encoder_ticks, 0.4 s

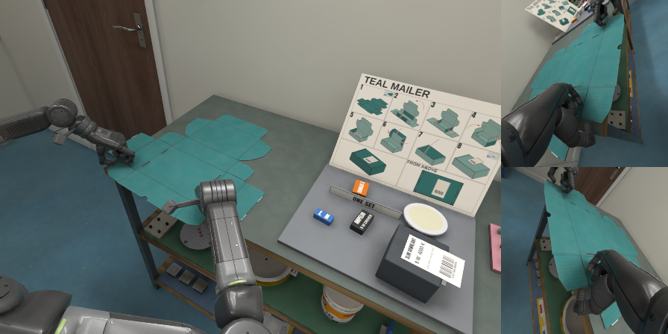R joints 57 55 -55 108 72 -56 -5, 505 -184 800, 5 5 -100, 66 75 7, 25, tips 16 19 107, 16 74 107, 6 44 74, -10 41 66, -21 39 59. L joints 57 50 -50 101 78 -61 -18, 524 185 801, 4 -5 -100, -57 82 -7, 24, tips 16 -20 106, 16 -74 107, 6 -44 74, -10 -40 66, -21 -39 60. Torso joints 206. Base. Camera 90 -559 1441, 66 38 -65, 52 -86 3
2698,2671,1427,3274,2871,1410,1991,25,16,19,107,16,74,107,6,44,74,-10,41,66,-21,39,59,2692,2618,1479,3192,2933,1356,1846,24,16,-20,106,16,-74,107,6,-44,74,-10,-40,66,-21,-39,60,206,0,0,2048

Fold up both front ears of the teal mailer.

2695,2669,1426,3273,2868,1414,1991,25,16,19,107,16,74,107,6,44,74,-10,40,66,-21,39,59,2688,2618,1478,3191,2931,1360,1843,24,16,-20,107,16,-74,107,6,-44,74,-10,-40,66,-22,-39,60,206,0,0,2048
